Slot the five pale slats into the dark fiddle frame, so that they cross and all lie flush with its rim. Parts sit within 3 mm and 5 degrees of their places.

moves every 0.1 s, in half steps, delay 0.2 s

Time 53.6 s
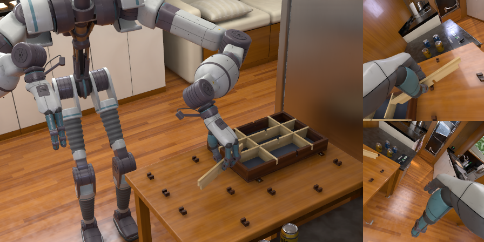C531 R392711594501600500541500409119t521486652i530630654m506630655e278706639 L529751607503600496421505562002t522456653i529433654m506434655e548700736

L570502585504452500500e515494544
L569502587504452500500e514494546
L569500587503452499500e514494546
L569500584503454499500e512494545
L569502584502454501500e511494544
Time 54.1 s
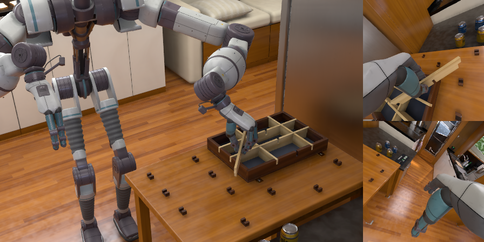C531 R392711594501600500541500409119t521486652i530630654m506630655e278706639 L546752629503600498403503523002t522456653i529433654m506434655e552698749

L570502585503452499500e509492543
L569502587503452499500e509492543
L569506587503452499500e507492542
L568514586503454499500e506494540
L562516576501458498500
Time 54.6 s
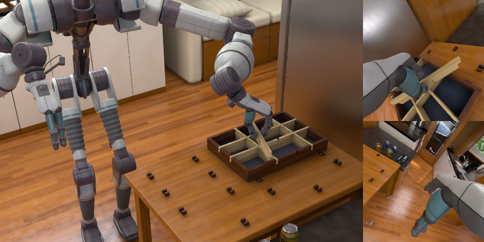C531 R392711594501600500541500409119t521486652i530630654m506630655e278706639 L564752651503600500402503481002t522456653i529433654m506434655e555696762

L554522565501464498500
L539518546501474498500
L525516529503482499500
L510508515
hold
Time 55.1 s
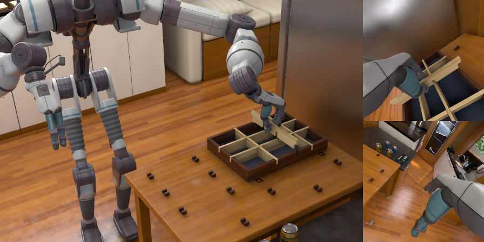C531 R392711594500600500541500409119t521486652i530630654m506630655e278706639 L578756668504600501413504452002t522456653i529433654m506434655e555696769

hold
Lt500485495
hold
L500502500499508497500
L500504500497516496500
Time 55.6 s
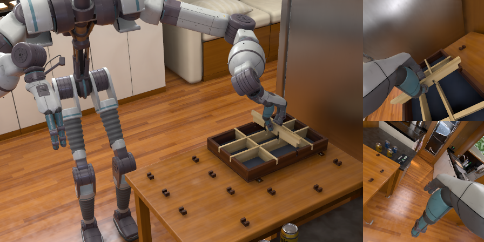C531 R392711594500600500541500409119t521486652i530630654m506630655e278706639 L579757669504600502414504450002t522456653i529433654m506434655e555696769

L501508503497512496500
L499512502
L500522500
L501530498
L500528500
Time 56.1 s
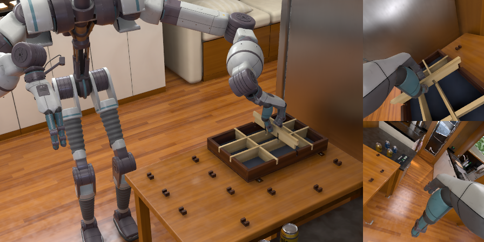C531 R392711594500600500541500409119t521486652i530630654m506630655e278706639 L579760669506600500410506456002t522456653i529433654m506434655e555697771

L499522502e500500500
L500516500
L500512500
L500510500
L500510500
